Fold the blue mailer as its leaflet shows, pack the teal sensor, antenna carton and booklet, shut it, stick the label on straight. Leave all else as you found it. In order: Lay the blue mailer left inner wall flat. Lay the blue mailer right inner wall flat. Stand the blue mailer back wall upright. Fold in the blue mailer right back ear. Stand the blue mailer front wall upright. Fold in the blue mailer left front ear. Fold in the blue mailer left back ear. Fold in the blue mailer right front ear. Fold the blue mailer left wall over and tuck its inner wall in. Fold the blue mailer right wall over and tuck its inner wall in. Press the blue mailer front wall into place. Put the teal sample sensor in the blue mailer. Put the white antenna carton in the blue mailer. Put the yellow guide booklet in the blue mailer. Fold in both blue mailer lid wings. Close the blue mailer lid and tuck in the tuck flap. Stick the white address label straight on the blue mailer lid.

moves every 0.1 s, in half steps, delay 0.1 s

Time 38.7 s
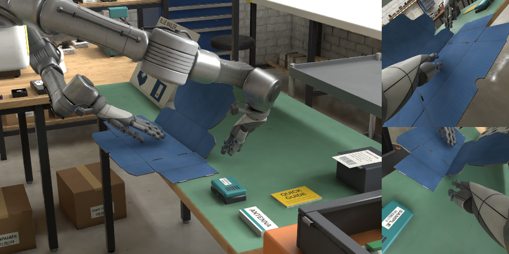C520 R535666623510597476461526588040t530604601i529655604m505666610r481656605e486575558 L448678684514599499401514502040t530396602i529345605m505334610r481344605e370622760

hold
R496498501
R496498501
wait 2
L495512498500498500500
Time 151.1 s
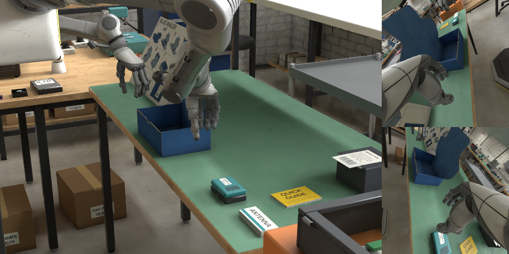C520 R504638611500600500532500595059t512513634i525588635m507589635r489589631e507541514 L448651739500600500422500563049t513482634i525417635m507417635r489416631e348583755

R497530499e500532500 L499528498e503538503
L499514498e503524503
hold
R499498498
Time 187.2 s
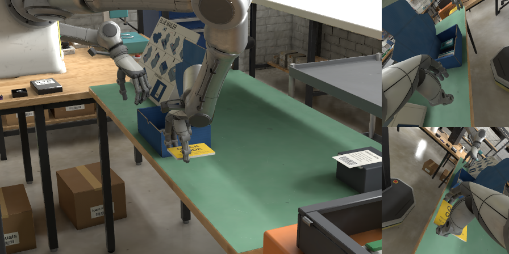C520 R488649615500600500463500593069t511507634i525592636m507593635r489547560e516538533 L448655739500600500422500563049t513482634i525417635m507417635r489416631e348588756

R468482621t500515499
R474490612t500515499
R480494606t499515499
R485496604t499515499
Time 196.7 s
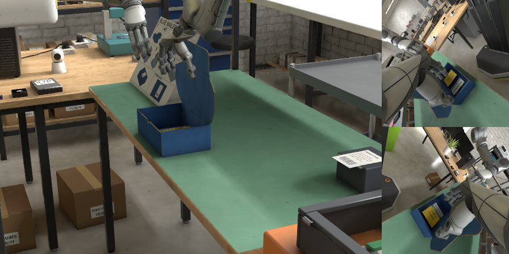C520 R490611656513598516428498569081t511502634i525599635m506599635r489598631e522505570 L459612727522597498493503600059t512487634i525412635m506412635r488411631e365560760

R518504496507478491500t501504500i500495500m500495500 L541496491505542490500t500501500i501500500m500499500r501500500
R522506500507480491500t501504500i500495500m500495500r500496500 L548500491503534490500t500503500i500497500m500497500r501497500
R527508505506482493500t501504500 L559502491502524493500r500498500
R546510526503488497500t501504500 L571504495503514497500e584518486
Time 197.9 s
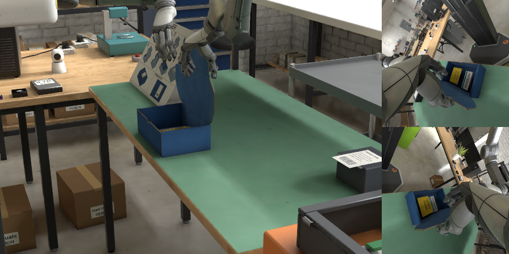C520 R506614665516596525416500554064t512511634i525591635m506591635r489593631e522512574 L482614725528596493525500597065t512489634i525408636m507408635r488408631e394566757

R502502499
hold
hold
R499504496 L499502498
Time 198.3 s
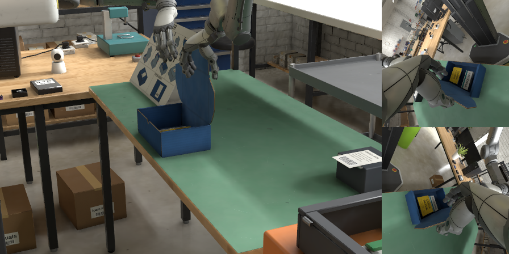C520 R506614666516596525416500554064t512511634i525591635m506591635r489593631e522512575 L483614726528596493525500597065t512489634i525408636m507408635r488408631e395566757

R511532500 L511530502
R524560506 L524560506
R526570507 L524570508
R519558506 L519558506
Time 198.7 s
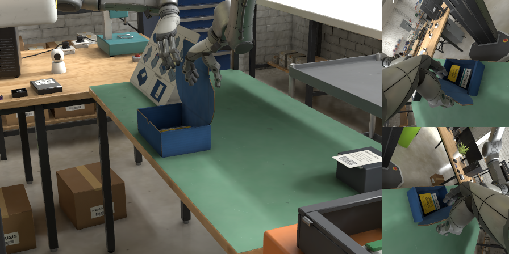C520 R510625667515596524416500554064t512511634i525591635m506591635r489593631e521522577 L486624727528596493525500597065t512490634i525408636m507408635r488408631e399569754

R507536502502504499500 L509536501501498497500
R500516500501510497500t500501500i500499500r500499500 L501516497501492497500t500499500m500501500r500501500
R492504496503518497500 L492502495500480496500t500496500i500501500
R487500494505526496500i500498500m500499500r500498500 L488498492500472496500t500491500i500504500m500502500r500502500
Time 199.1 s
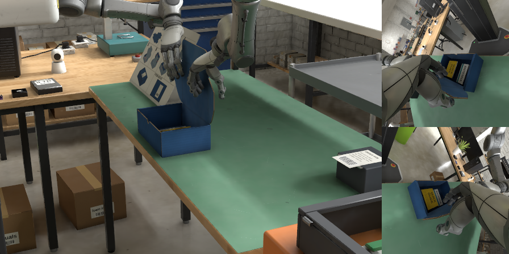C520 R511630668518595524420500560063t512511634i525591635m506591635r489592631e521527576 L488630727530595494519500598064t512489634i525409636m507409635r488409631e397572752

R485498493505530496500t500504500i500497500 L485498489500468494500t500500499i500502500r500501500
R483498496503532497500t500510500i500495500m500497500r500497500 L485498489500468494500t500494500i500502500m500502500r500504500
R482498498503532497500t501518498i500491499m500494499 L486498486499468496500t500487498i500506499m500504499r500505500
R481498501503532497500t502525496i499487499m500492499r500494500 L488498485499466496500t501477497i499511499m500506499
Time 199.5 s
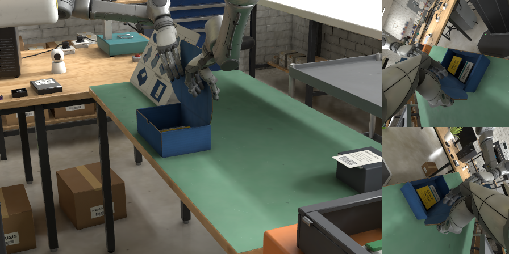C520 R508630667525594521435500576051t513519634i525585635m506588635r489590631e521527572 L485630726533594502496500600055t513484634i525412636m507412635r489410631e387574752

R481498501503534497500t501518496i499491499 L489498483500464496500t501479497
R480498503501534497500t499507499i500497500m500499500 L489498483500464496500t501484497i500509499m500508499r499505500
R479498506502536499500t498500500i500503500 L490496480499464498500t500492499m500507500r499508500e467512491
R480496510502536499500t498494502i501504501m500500501r499497500e498500524 L492496478499464498500t499496500i500502500
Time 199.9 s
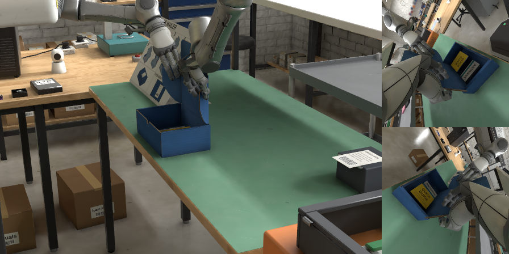C520 R505630668531594515456500590035t515529633i524578634m506583635r489585631e521528573 L483630723533594510471500596030t516469632i524425634m507420634r489413631e379575751

R482496509502534499500t498491501i501504501e498500529 L496496478499466498500t499501501i500498501m500501501r499507500
R485496510499530498500t499496501i501500501e497502531 L497496482500468500500t499505501i500497501
R486498509500526500500m501496500r499496500e496510523 L497498482500474500500t499507501i501497501m500499501
R488498509500522500500t501507499i500497499m500499499r500494500 L498498484500478500500t500502500i501500500m500501500
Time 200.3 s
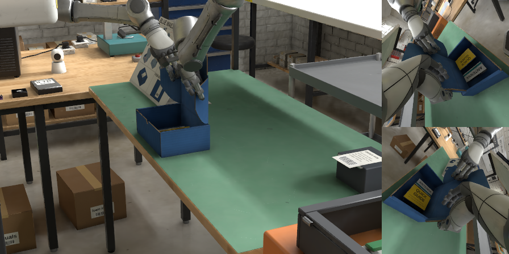C520 R503630670533594509474500597045t514520634i525580636m506583635r489583631e521528577 L482629720530594517452500588036t514474634i524423635m507422635r489418632e375576751

R488498509500522500500t502520496i499492498m500496499 L500498483498480501500t500496500i500501500m499500500r500504500
R490498508500520500500t503531491i498485496m500494498 L501496485498480501500t501486498i499506499m500502499r500507500
R490498508500514500500t503534489i498484496m500492498 L501496485500486500500t502475494i499511498m500505499
R494496507t502524491 L500496487t504466488i499517495m500509497
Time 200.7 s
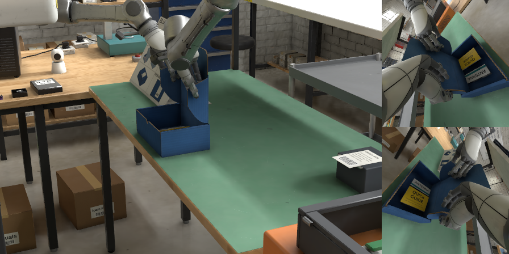C520 R501630672534594503489500599010t518544629i523566632m506575633r489577631e520530582 L483629718527594521440500580027t515469633i524428634m506423634r489426631e374578749

R493494503501492497500t501517494i500491498m500492499r500496500 L496496491501508497500t503471489i499514496
R493494498502480495500t500512495i500491498m500493499r500493500 L495494491502520495500t502478491i499512496m500508498r500501500
R494494496502474495500t499510496r500493500 L493494494502526495500t499489496i499507498m500505500r500505500
R496494495502472495500t500513495i499489497m500495500r500494500 L495494498502526495500t500488495i499510497m500504500
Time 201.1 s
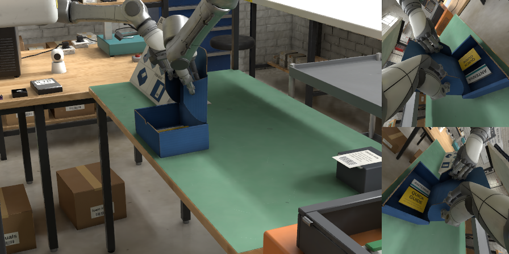C520 R500629672536593507481500598000t519549628i524564632m506568632r489572631e520530582 L482629717531593519446500584001t519452628i524436632m506433632r489427631e373577749

R499494492502472495500t500515493i499488496 L496494501503526497500t500486494m500503500
R500496489500476496500t501518492i499487496m500495500r500497500 L495494504503526497500t501483492i499513495m500505499r500503500
R501496491499484498500t501518491i499485495m500496499r500496500 L497496503503516497500t501482492i499514496r500504500
Rt501519491r500496500 L498496501t501482492i499515495m500504500r500504500
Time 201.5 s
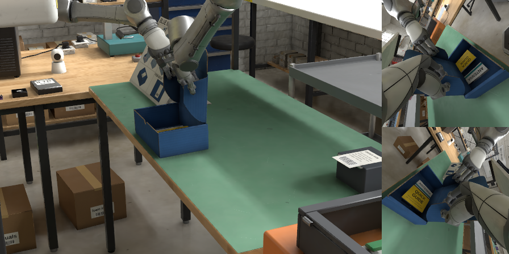C520 R500629671537592514465500594000t519549629i524564633m506563632r489567631e520529578 L482628717536592515462500592000t519451629i524436633m506438632r489432631e374576751

R499498498t501520491i498483494m500497499r500496500 L498496501500502500500t501481491i499516494r500504500
R499498496t502521490 L496496501t501480491i498517494m500503500r500503500
R499498492t502521490i498482493m500497500r500498500 L497498503t501479490m500504499r500503500
R501498491t502522489m500496500r500498500 L497498503t502478490
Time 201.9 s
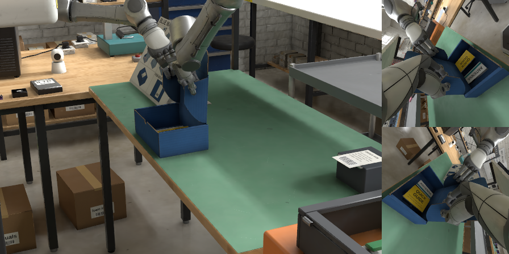C520 R501629670536592514463500593000t519549630i524563634m506562633r489563631e521528577 L481628718537592514463500593000t518452630i524438634m506439633r489438631e373576751

R502498493t502522489i498481492m500496499 Lt502477489i498518493m500505499r500503500
Rt502523488m500495498r500498500 L497496499t502477488m499505498
Rt503524488 Lt502476488i497519492m499506498
Rt503524487 Lt502475487r500501500
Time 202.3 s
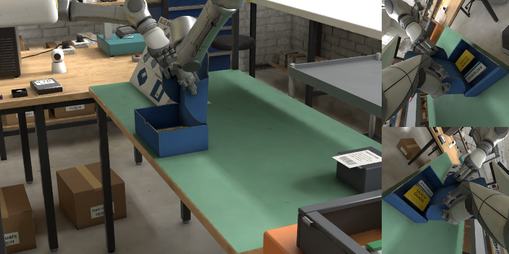C520 R501629670536592515463500593000t519549631i525562634m507562633r489561632e521529576 L481628719537592514463500593000t518452631i525438635m506439633r489440632e373575751

R494498496501500497500t503524487m499495498r500495498e500496506 L496500495501500497500t502475487
R479508491505500485500t503524487e497518503 L481506490506500487500t501482491i500515494m500504498
R464516484509500473500t503521489i497483493m499496499r500496498e492544501 L464514484512500474500t501484493i500513495m500503499
R454522479511500468500t503525487i496481492m500495498e487560500 L454520481513500467500t501483492i500514494
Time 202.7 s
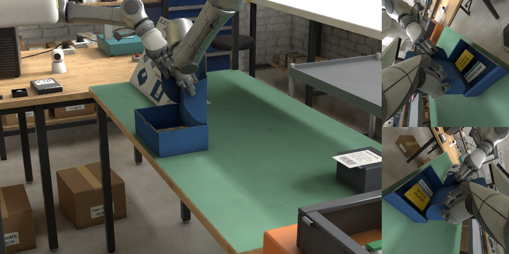C520 R499630669542589517463500593000t519549631i525562634m506562633r489560631e521530577 L479629718542589516463500593000t518452631i524438635m506439634r489440632e371576750

R454524481513500467500t503525487r500497499e482568504 L454524481513500465500t501482492
R460528483513500465500t503525487e479572508 L461526481513500465500t501479490i498516494m500505498r500504498
R467532485514500463500t503525486r500498499e474576512 L466530483515500465500t502475487i497517492m500506497r500505498
R469534486514500463500t503525486e469578509 L471532485515500465500t502474486i497518492
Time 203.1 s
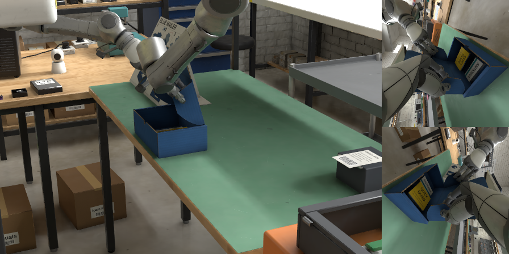C520 R491635666564572526463500593000t519549631i523562635m506562633r489560631e516546577 L471634715564572525463501593000t518453632i524439635m506440634r489441631e349581740

R472536487514500463500t503525486r500498500e463590497 L472534487515500465500t503473486i498519492m500506497r500503499
R474538486514500463500t503525486r500499500e453600483 L474538488516500464500t503473486
R478540487514500463500t503525486i499480491e446602475 L477540489516498462500t502473486
R481542490514500463500t503525486r500498500e442594477 L479542491516498462500t503472486r500502499
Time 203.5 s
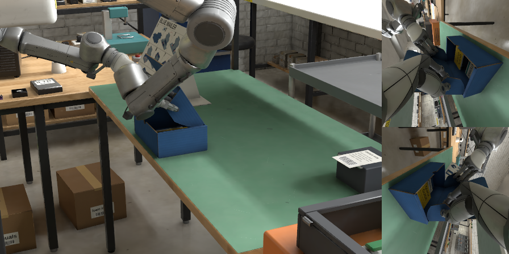C520 R486641664580550532463500593000t519549631i523562635m506562633r489560631e507565575 L466641713580551530464501593000t518453632i526439635m506440633r489441631e336593717

R483544489514500463500t503525486m500496499 L482544492516498464500t503472485
R485546493514500463500t503525486 L486546492516498464500t503472485
R488544496513500465500t503525486r500499500e443566502 L489544493515498465500t503472485i496519491r500502500
R492530496509500478500t504525486r500501500e459548492 L494530496511496477500t503472485
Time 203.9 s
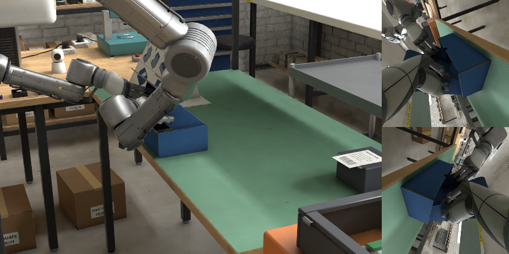C520 R483649663590525536463500593000t519549631i525562635m507562634r489560632e496581574 L463648712590525535464500593000t518453632i527440635m506440633r489441631e338604685

Rt504526486e478524487 L499512496505496490500t503472485
Rt504526486 L500502496t503472485r500503499
Rt504525486m499497499r500495498 Lt503471485i492518491
Rt504525486r500494497 Lt504471485
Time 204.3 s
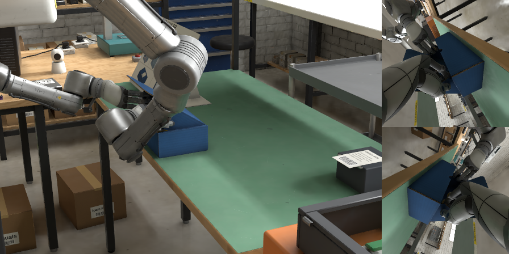C520 R483650663591521537462500593000t519549631i525562635m507562634r489562632e493584572 L463650712591520537463501593000t518454632i530441634m506440633r489441632e339605681

Rt504525486r500495498 Lt504470484i492519491
R497500499t504526486r500497499 Lt503474487i495517492m500504499r500502500
Rt504526486 Lt503480491i498514494m500503499r500501500
Rt504526485i497479490 Lt503479490m500504499
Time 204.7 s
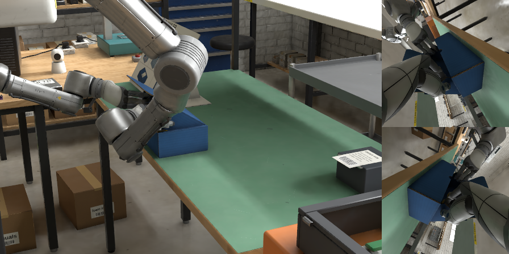C520 R483650663591521537462500593000t519549631i525562635m506562634r489560632e493584572 L463650712591521537463500593000t518453632i522439635m506439634r489441632e339605681

Rt504526485 Lt501487495i500509497m500502499
Rt504526486 Lt500497499i499502500m500501500r500501500
Rt505527485i491480490r500498499 Lt500500499i498500500m500499500r500499500
Li498499500
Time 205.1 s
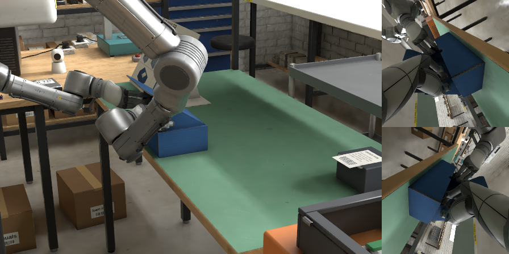C520 R483650662591521537463500593000t518547632i531559634m506561634r489561632e493584572 L463650712591521537463500593000t518455633i522438635m506439634r489441632e339605681

Rt506528484i490480489r500497499 Lt500500499m500498499r500498500
Li499498500m500498500r500498500
Lt500502499i499495499m500495500r500495500
Lt498509501i501494500m500494501r500492499
